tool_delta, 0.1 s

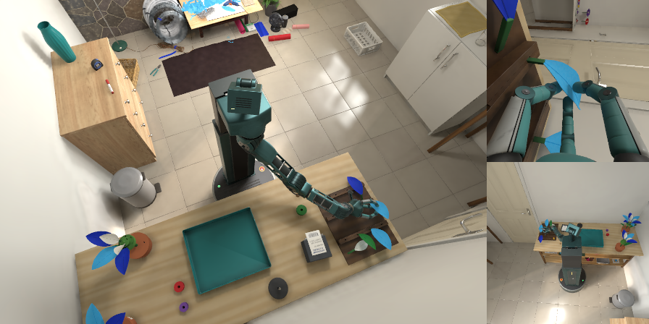R 695 1391 338, 99 13 3, 13 -89 -45, 20, tips 0 -19 152, 16 9 152, -16 9 152. Base. Camera 1478, -1 92 40, 100 1 0

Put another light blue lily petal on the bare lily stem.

R500500500500500500496t500504500i496498500m504498500 B500500500
